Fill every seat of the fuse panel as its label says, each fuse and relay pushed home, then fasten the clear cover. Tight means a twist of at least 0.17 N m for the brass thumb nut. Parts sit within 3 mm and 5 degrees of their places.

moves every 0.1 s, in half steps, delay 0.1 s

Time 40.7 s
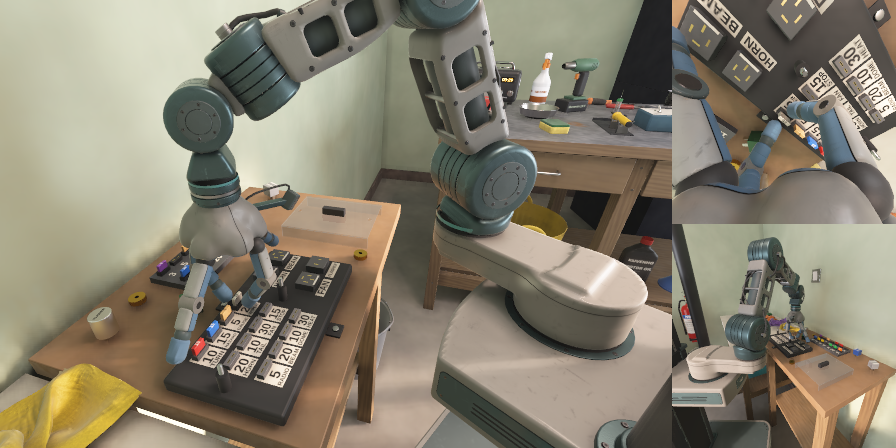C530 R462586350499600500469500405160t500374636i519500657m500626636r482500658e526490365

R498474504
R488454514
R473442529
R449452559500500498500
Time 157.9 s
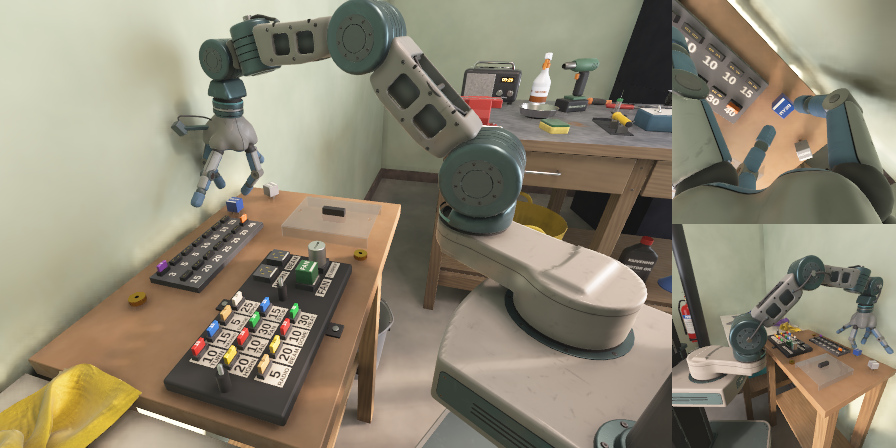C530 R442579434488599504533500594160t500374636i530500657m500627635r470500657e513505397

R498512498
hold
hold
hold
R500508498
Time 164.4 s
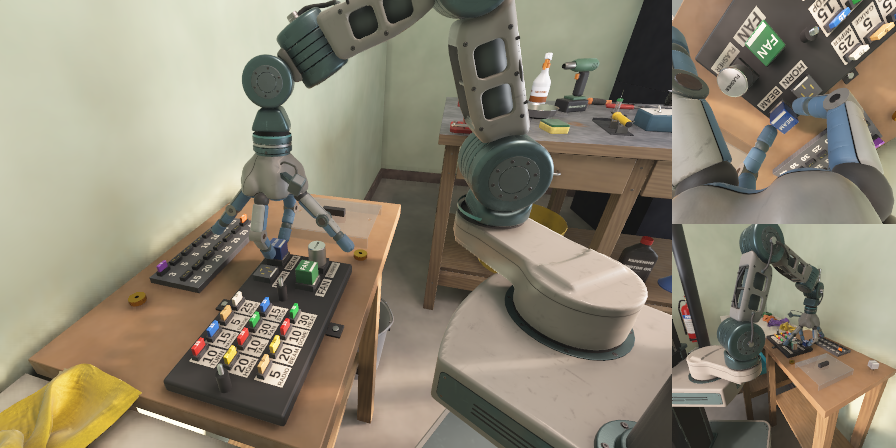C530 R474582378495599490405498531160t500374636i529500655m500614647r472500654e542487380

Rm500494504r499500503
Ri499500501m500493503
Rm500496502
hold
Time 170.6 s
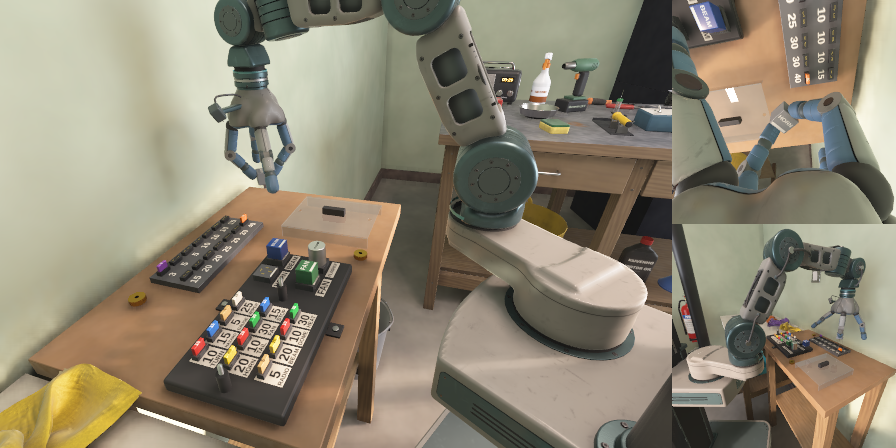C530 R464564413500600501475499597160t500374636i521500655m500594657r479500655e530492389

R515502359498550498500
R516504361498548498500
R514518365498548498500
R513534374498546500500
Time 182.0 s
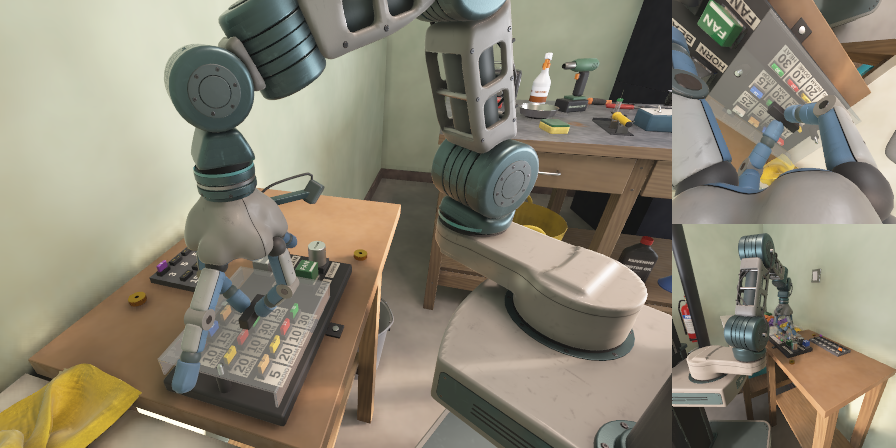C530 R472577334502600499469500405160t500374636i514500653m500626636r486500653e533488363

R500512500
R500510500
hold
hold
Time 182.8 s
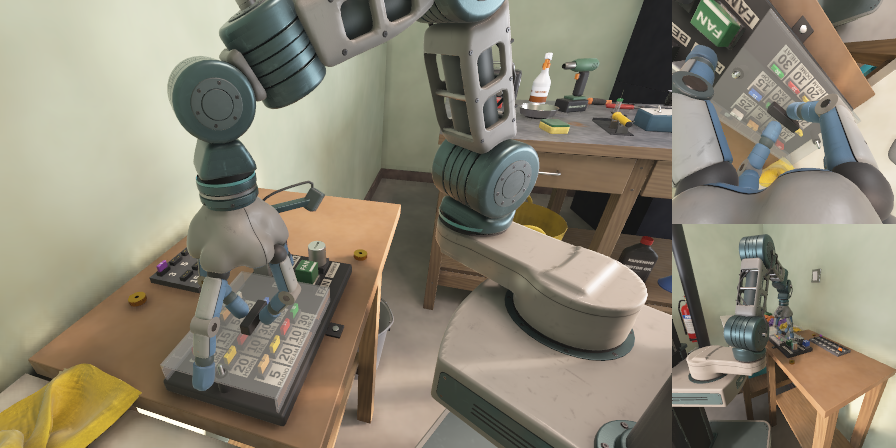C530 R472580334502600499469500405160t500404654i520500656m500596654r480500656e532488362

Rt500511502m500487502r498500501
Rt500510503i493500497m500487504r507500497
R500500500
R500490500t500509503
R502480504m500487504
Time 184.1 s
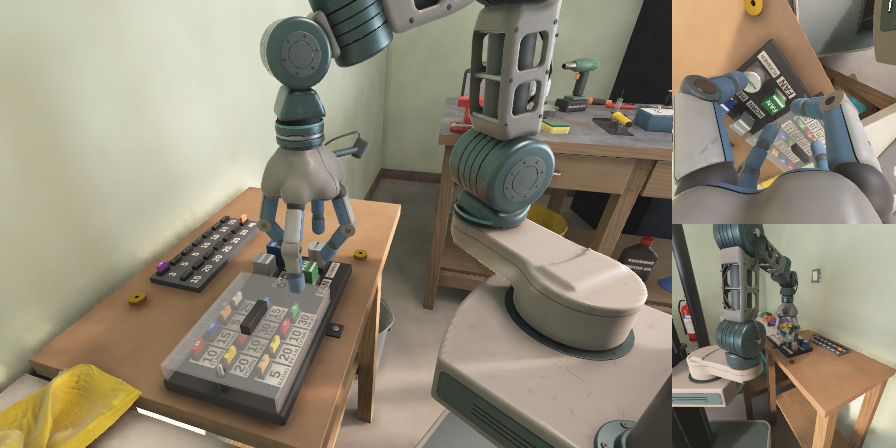C530 R491572360500600499485499401121t500431657i526500657m500571658r474500657e557484376

R576522600502482500500t500513500m500488500
R569540592500484500500t500513500m500488500
R550556565500488500500t500512500m500488500
R528562535t500512500m500488500
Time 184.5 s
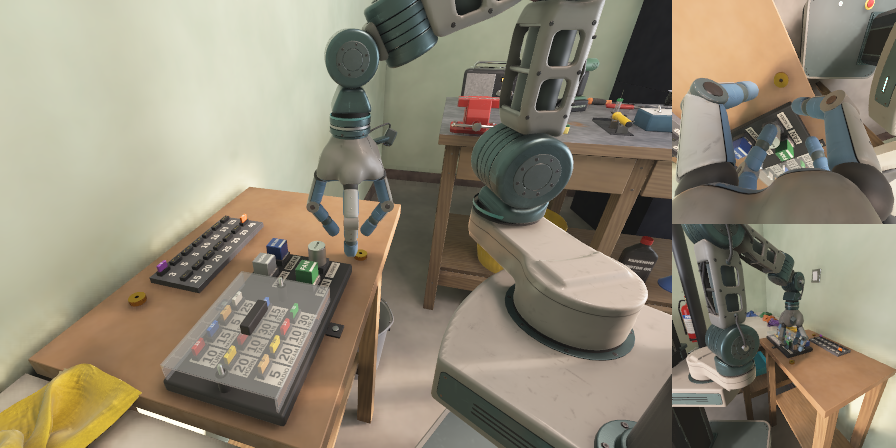C530 R507576380500600500498500400093t500446657i527500657m500558658r473500657e573483380

R510550513502498500500t500512500m500488500
R502530504t500512500m500488500
Rt500512500m500488500
R500502498t500511500m500488500
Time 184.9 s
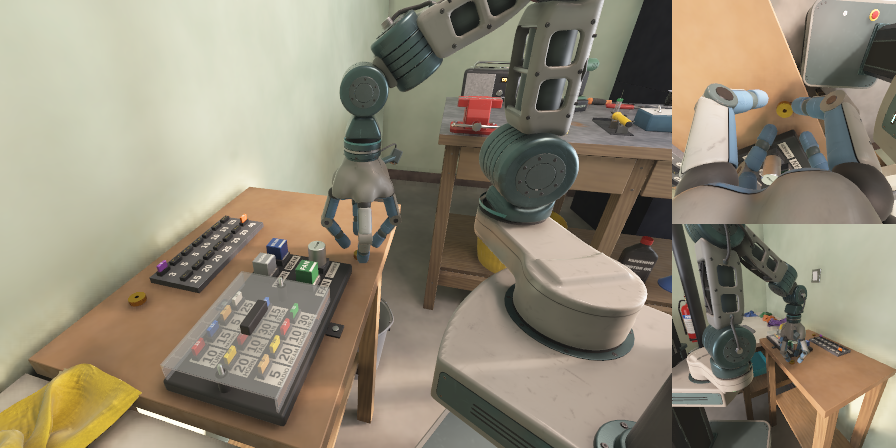C530 R511586385500600500501500400065t500461657i527500657m500545658r473500657e572483381

Rt500505500m500488500
Rt500503500i498500500m500494500r501500500
Rt500513495i479500491m500480492r521500491
R500504500t500503499i496500498m500494498r504500498
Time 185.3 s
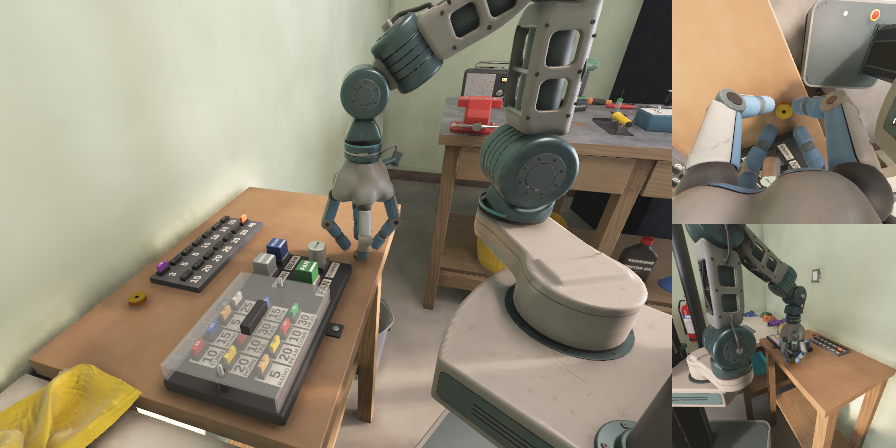C530 R511587385500600500501500400042t500470657i527500657m500532658r473500657e572483381

R500514500t500511496i485500493m500482493r515500493
R500520500t500494503i512500505m500505504r488500505
R500522500i511500504
R500518500t500493503r488500505
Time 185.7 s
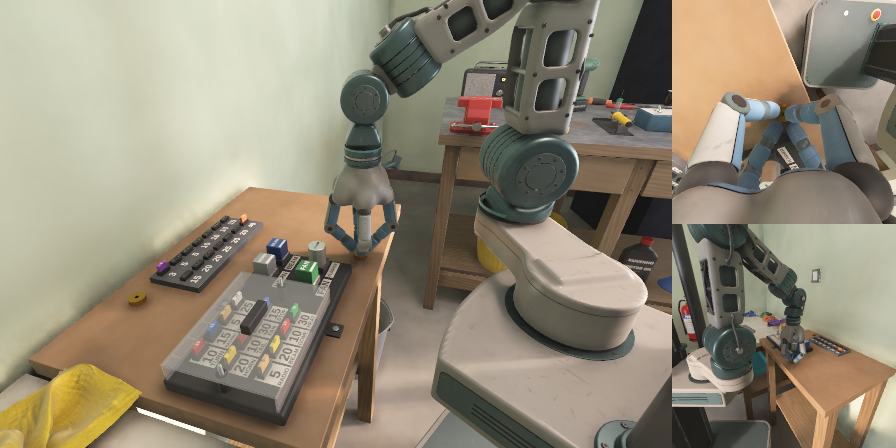C530 R511589385500600500501500400019t500480655i515500653m500518653r485500653e570483381

R500514500
R500508500m500502500
hold
hold
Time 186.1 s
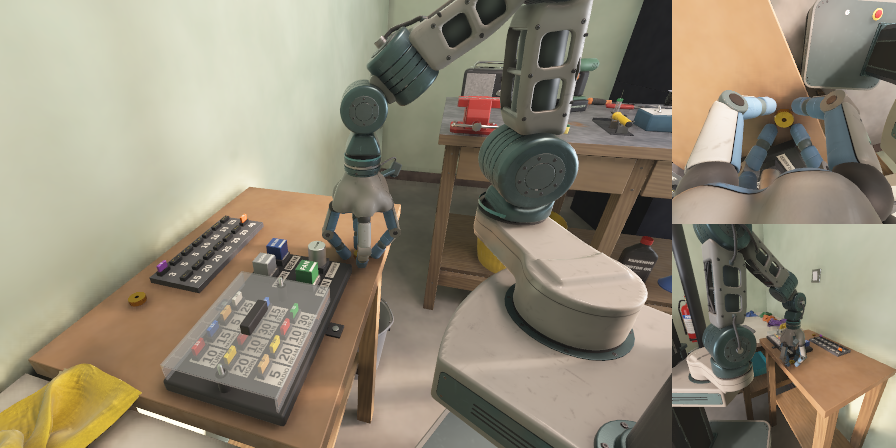C530 R511592385500600500501500400035t500473657i527500657m500526658r473500657e568484381

Rt500505500i496500500m500495500r505500500
Rm500496500
Rt500505500i496500500m500495500r505500500
Rt500505500i496500500m500495500r505500500
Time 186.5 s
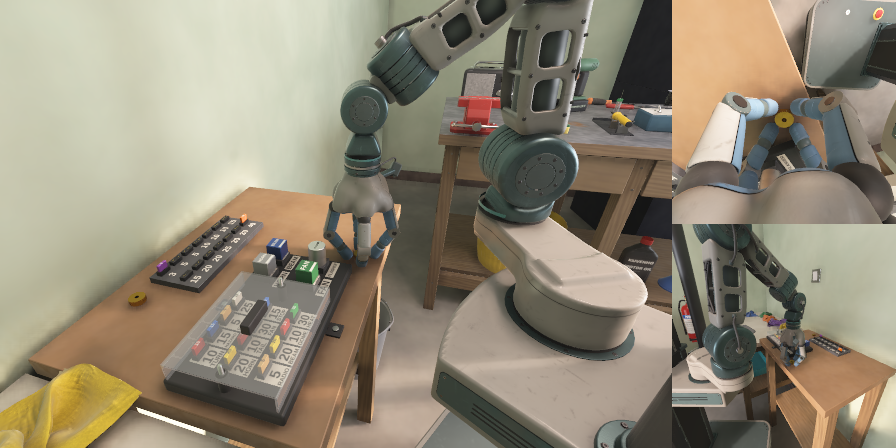C530 R511592385500600500501500400028t500477658i524500657m500524657r477500658e568484381

Rt500505500i496500500r505500500
Rt500505500i496500500m500495500r505500500
Rt500500499i499500501m500500499r500500499
R500502500t500508496i489500495m500487494r513500494
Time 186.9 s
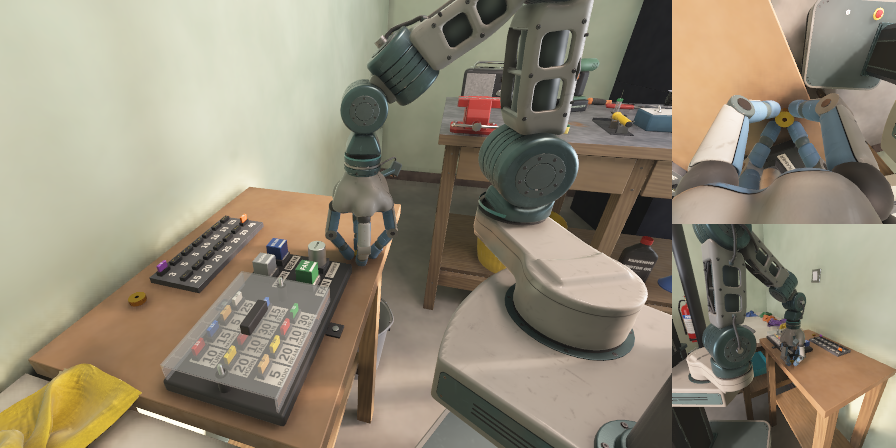C530 R511592385500600500501500400022t500480658i522500658m500521658r480500658e568483381

Rt500516491i477500487m500476486r524500486
Rt500522488i469500480m500468480r532500480
R500494500t500521488
R500482500
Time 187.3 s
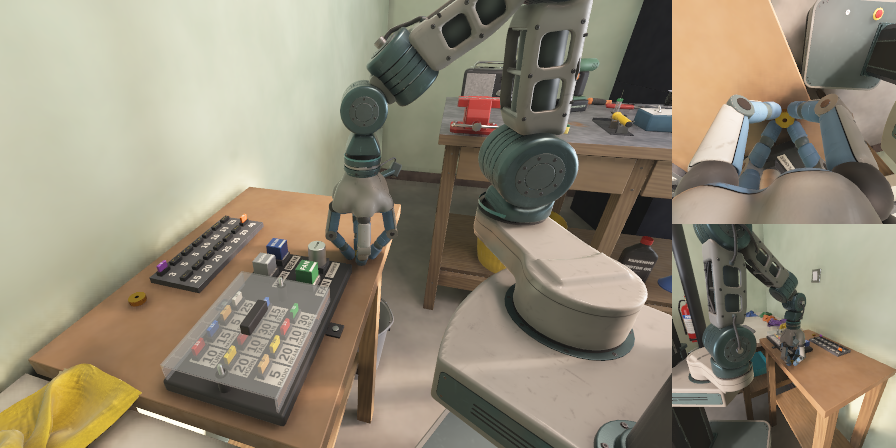C530 R511592385500600500501500400018t500482657i520500657m500519657r482500657e568484381

R498462498500496500500
R493440495500492500500
R480426480500474500500
R461422460500448498500
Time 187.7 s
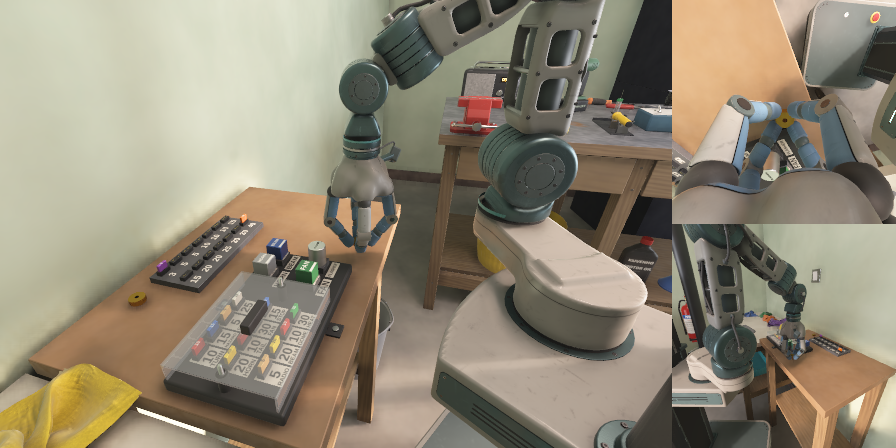C530 R510583384499600500506500400018t500482656i520500657m500519657r482500657e573483381

R443436446500428498500
R434458439500418498500
R434480435500414500500
R434494435500412500500
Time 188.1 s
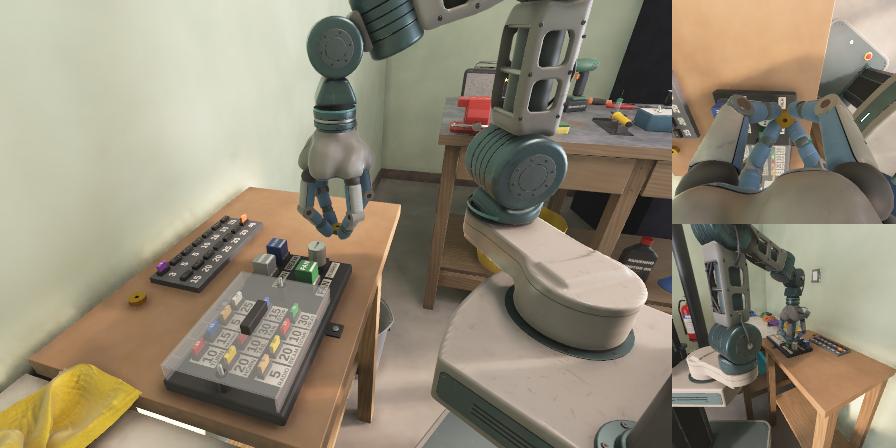C530 R498571373500600500555500416018t500482656i520500657m500519657r482500657e568483379

R434500435500412500500
R434504435500414500500
R438510439498420502500
R447516448498430502500
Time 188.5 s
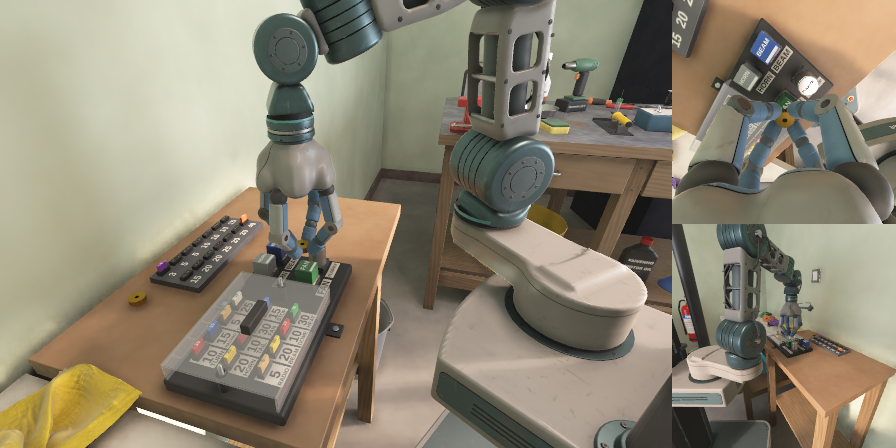C530 R484571359501600501593499464018t500482656i520500657m500519657r482500657e553484375

R463520464500450502500
R482520484500476500500
R496514497
hold
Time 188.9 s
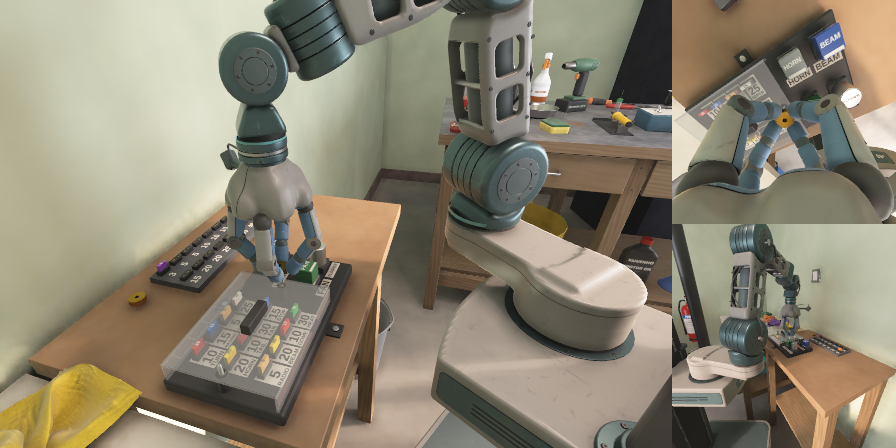C530 R478575353501600500600499494018t500482656i520500657m500519657r482500657e543486371

hold
Rt500519490
hold
hold
R500504500
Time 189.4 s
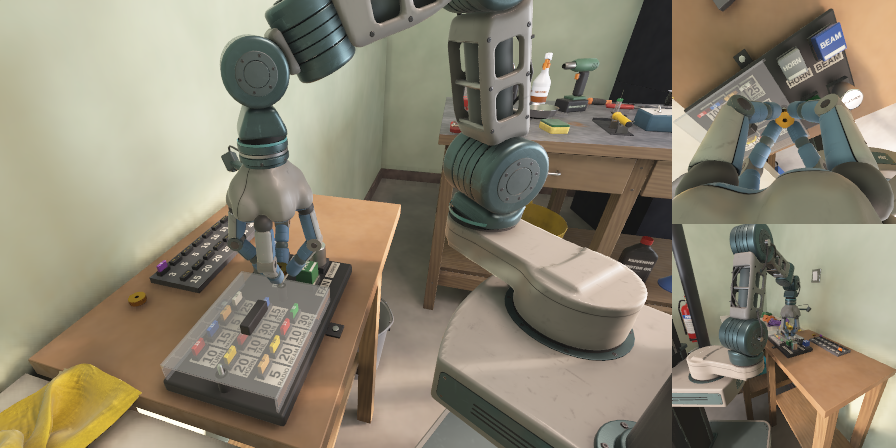C530 R478576353500600500600500493018t500482657i520500657m500519657r482500657e543486371

R498506500
R498508500i470501480m500469480r530501480
R500508500
R500508500
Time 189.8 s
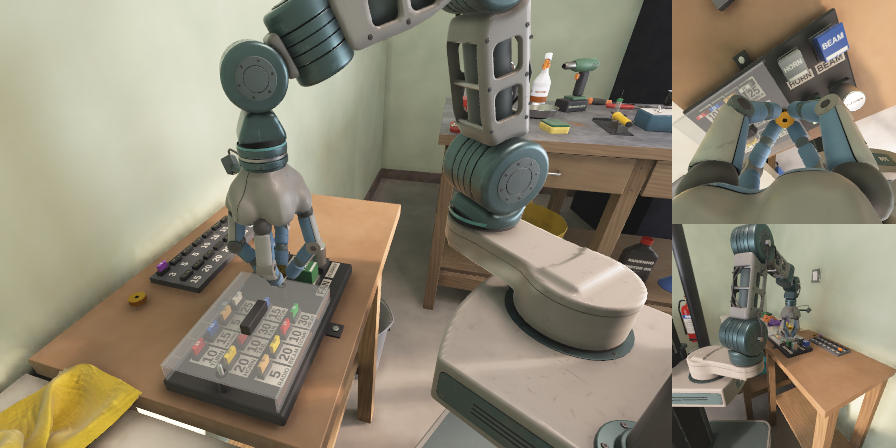C530 R478577353500600500600500493018t500482657i519500657m500519657r482500657e542486371

R500508500
R500508500
R500510500
R500506500500512500500
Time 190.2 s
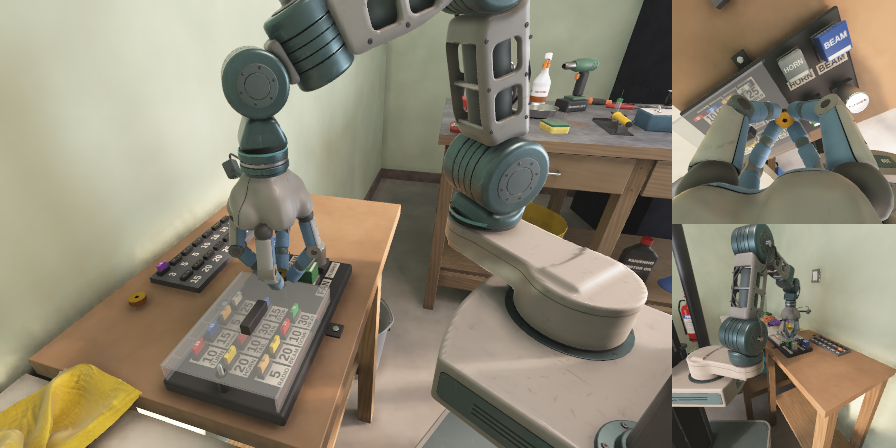C530 R478579353500600500600500493018t500482657i519500656m500519657r482500657e542486371

R500502502500528502500
R498500502500566502500
R498500500500600500500
R498500500500618500500e498506502
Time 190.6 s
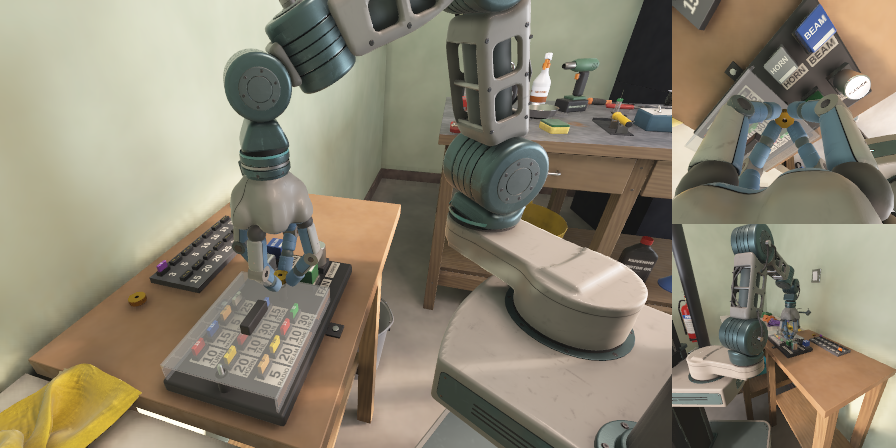C530 R478579353500600500592500461018t500482657i519500656m500519657r482500657e542486371

R500500500500622500500
R500500500500624500500i470501480r530501481
R498500500500624500500
R500500500500622500500
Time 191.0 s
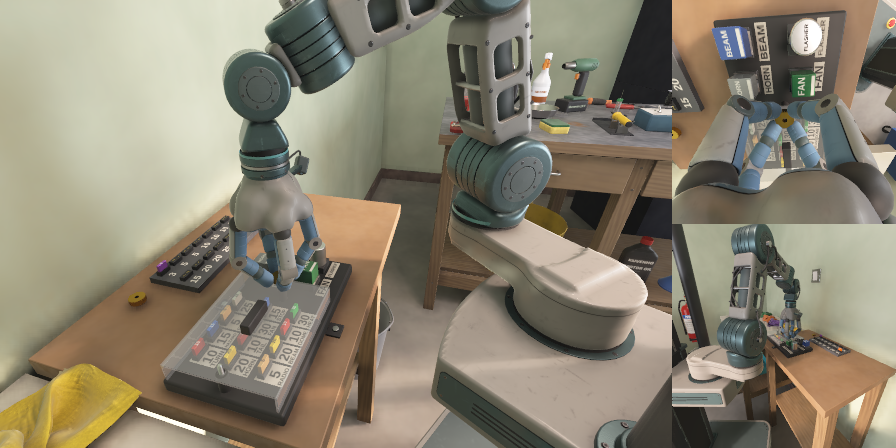C530 R478579353500600500529500404018t500482657i520500656m500519657r482500657e542486371

R500500500500622500500
R498500498500622500500
R498500498500622500500
R498500498500622500500
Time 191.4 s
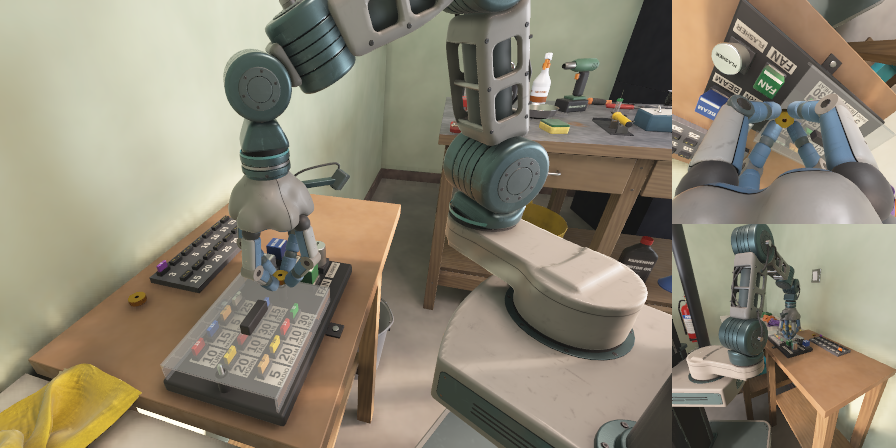C530 R478579353500600500444500417018t500482657i519500656m500519657r482500657e542486371

R498500498500622500500
R498500498500622500500
R498500498500622500500
R498500498500622500500
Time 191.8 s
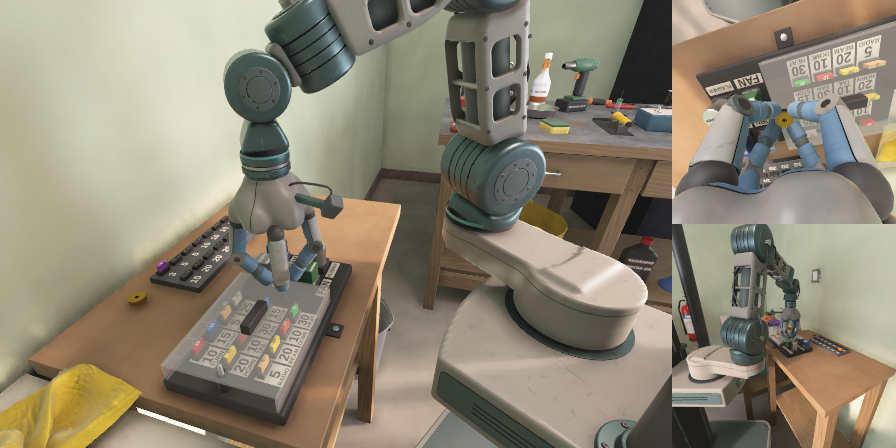C530 R478579353500600500400500490018t500482657i519500656m500519657r482500657e542486370

R496500498500622502500
R496500498500622502500
R496500500500624502500
R496502500498624500500e500502504
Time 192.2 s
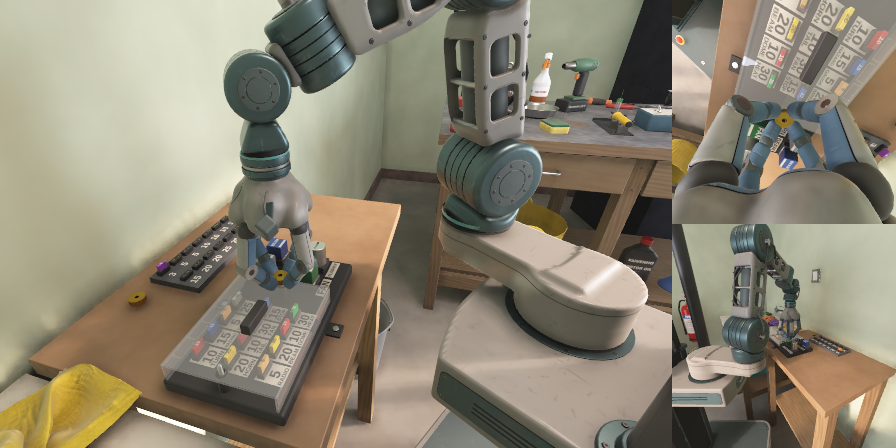C530 R478579353500600501429500571018t500482657i519500656m500519657r482500657e541485370

R496500500498622502500
R496500500500622502500
R496502500500622500500
R496500500500622500500
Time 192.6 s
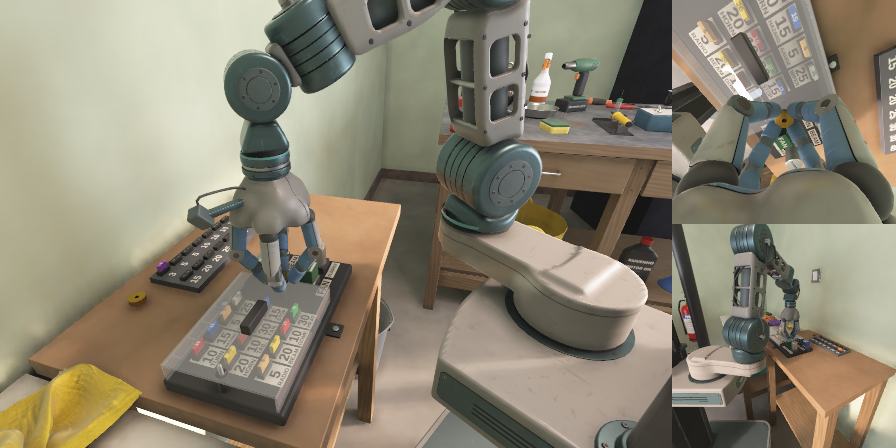C530 R478579353500600500510500600018t500482657i519500656m500519657r482500657e542485370

R496500500500620502500
R498500502500604502500
R498500502500580502500
R498500502500544500500
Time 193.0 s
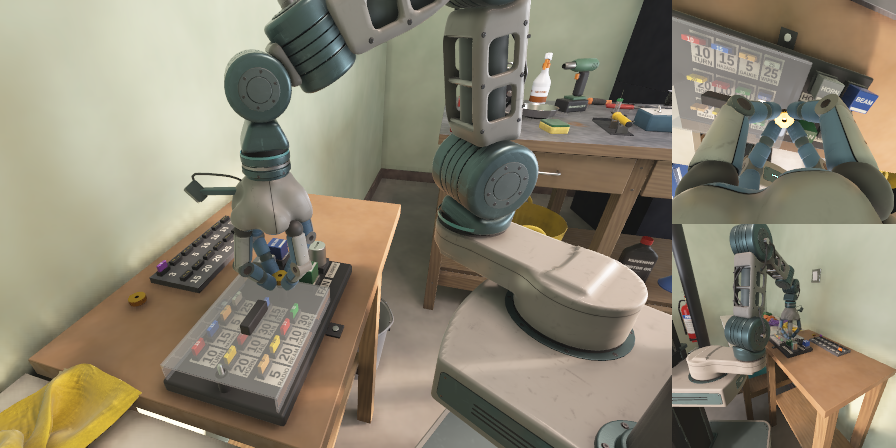C530 R478579353500600500578500563018t500482657i519500656m500519657r482500657e542485369

R498500502500516500500
hold
hold
R498500502502496500500t500515493i477501487m500476487r524501486
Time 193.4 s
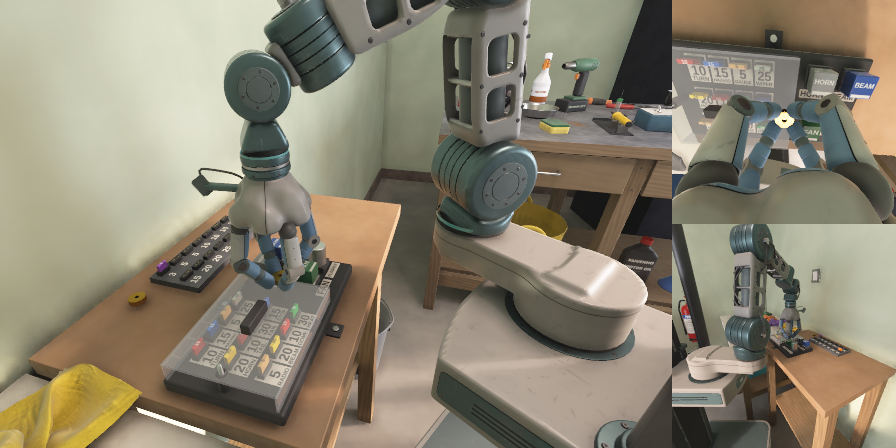C530 R478579353500600500585500552018t500482657i519500656m500519657r482500657e542484369

R500500502502492500500t500505498i492500496m500492496r509500496
R500494502500482500500t500499500i501500500m500501500r499500500
R500488502500468500500t500497500i503500500m500503500r497500500
R500486502500432500500t500496500i503500500m500503500r496500500
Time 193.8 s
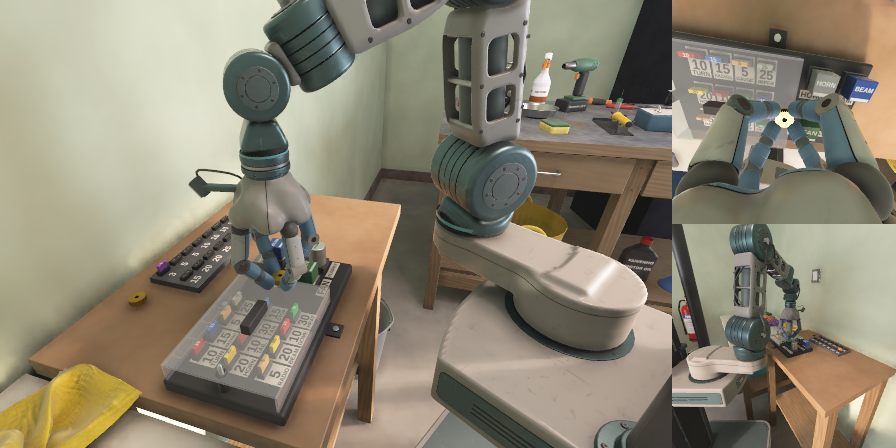C530 R478579353500600500580500560022t500480657i521500657m500521657r480500658e542484369

R500490500500398500500r498500499
R500498500500380500500i501500500r497500500
R500500500500376500500t500498500i501500500m500501500
R500500500500376500500m500501500
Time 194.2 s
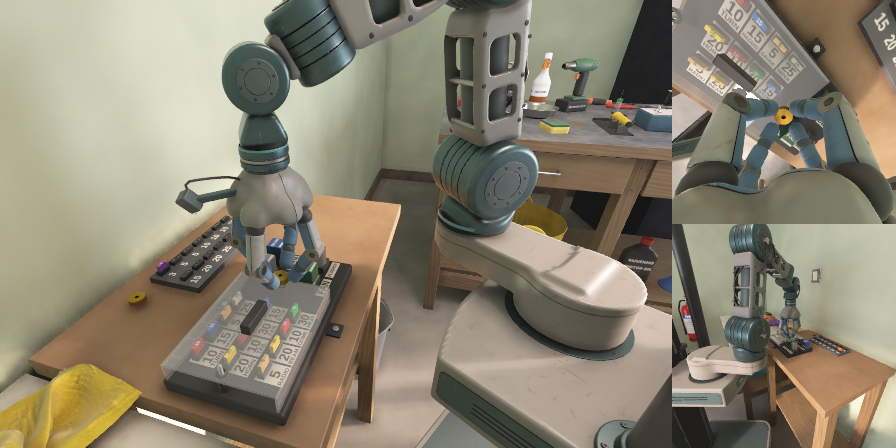C530 R478577353500600500521500598027t500477657i523500657m500523657r476500657e542484369

R500500500500378500500i501500501m500502500
R500500500500378500500i501500501
R500500500500376498500
R500500500500376498500i501500500
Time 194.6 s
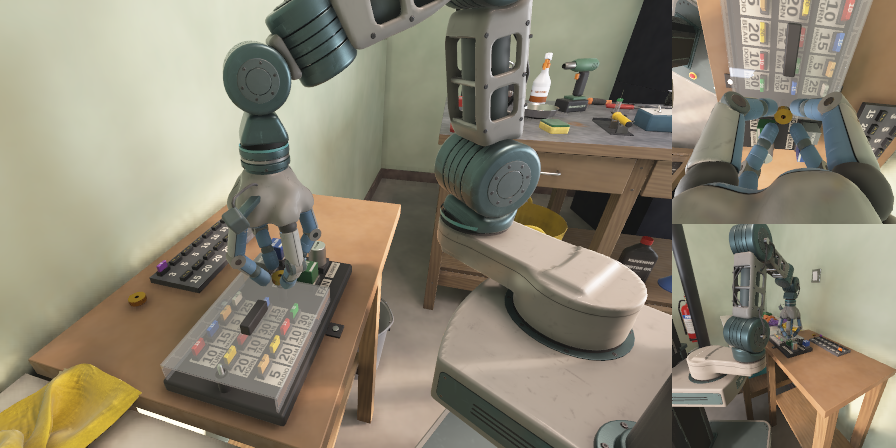C530 R478577353500600500437499578031t500475657i524500657m500525657r476500658e543485370

R500500500500378500500
R500500500498378500500
R500500500500378500500
R500500500500378500500
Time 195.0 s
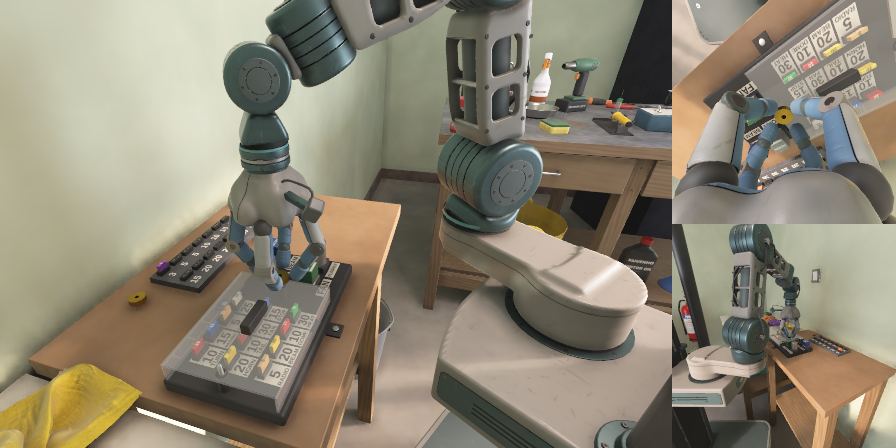C530 R478577353500600500400500500031t500475657i525500657m500525657r476500658e543485370

R502500500500376500500
R500500500500376500500
R500500500500378500500
R500500500500378500500
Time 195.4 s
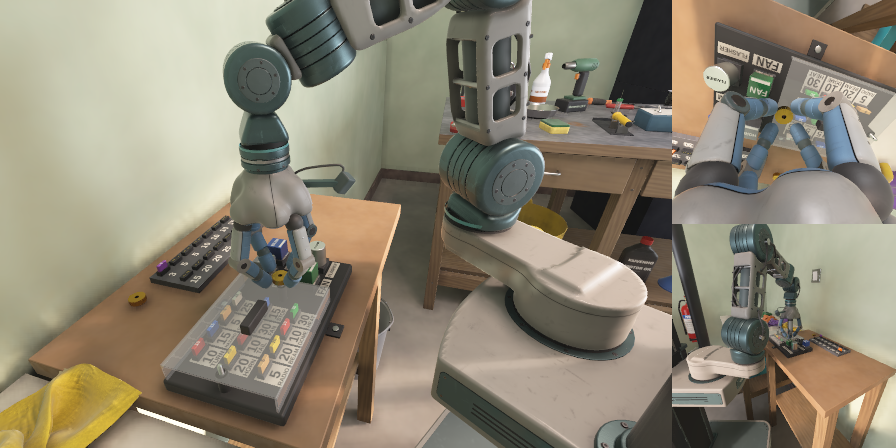C530 R478577353500600500437500422031t500475657i525500657m500525657r476500658e543485371

R500498500500378500500
R500500500500376500500
R500500500500376500500
R500500500500378500500
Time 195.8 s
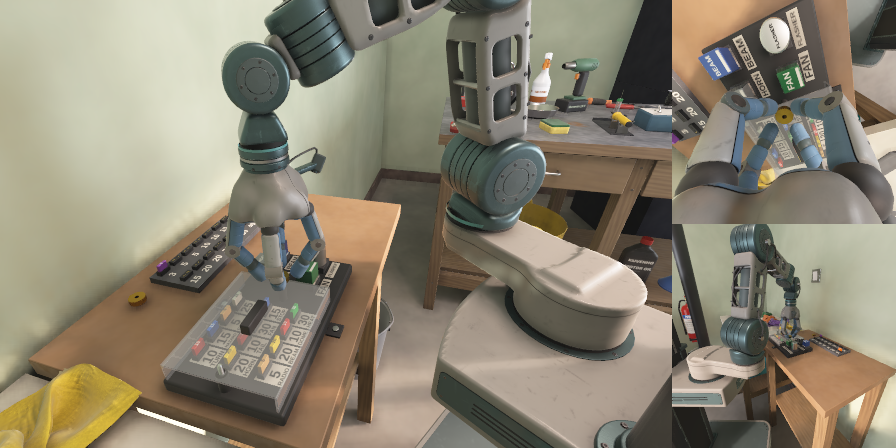C530 R478577353500600500520500402031t500475657i525500657m500525657r476500658e542485371

R500500500500378502500
R500502500500376502500
R502504502500380500500
R500508500500398500500
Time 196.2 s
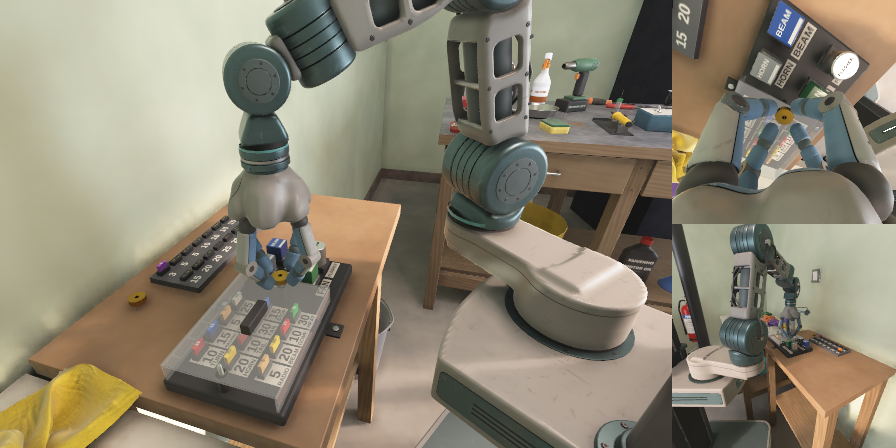C530 R478578353500600500589500454031t500475657i525500657m500525657r476500658e543486371

R500510500500422500500
R500508500500456500500
R500504500500484500500
R500500500
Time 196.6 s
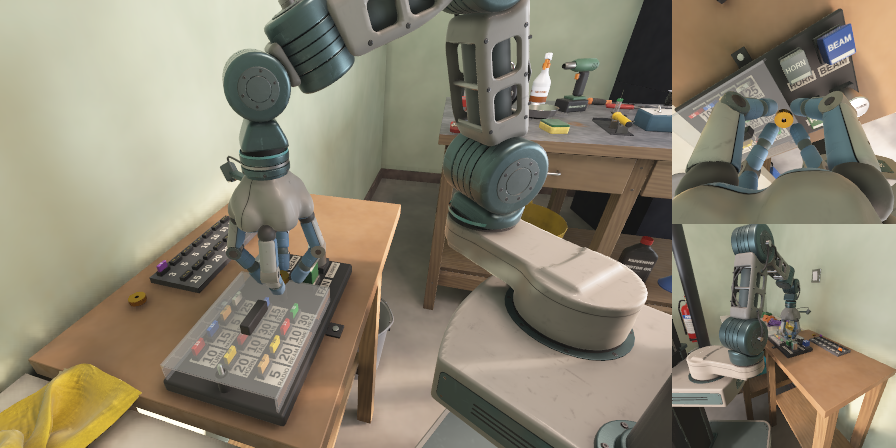C530 R478579353500600500600500499031t500475657i525500657m500525657r476500658e542486371

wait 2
Rt500505500i495500500m500496500r505500500
R500498500500504500500
R500498500500520500500t500505500m500496500r505500500e502506504
R500500500500542500500t500505500i495500500m500496500
